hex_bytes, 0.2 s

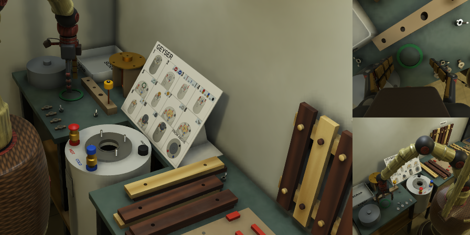R -355 927 1667, 0 100 -1, 10 -1 -100, 109. Base. Camera 986, 4 54 84, 100 -7 0

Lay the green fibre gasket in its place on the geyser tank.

7F57DF8707FA8098002D3800800800
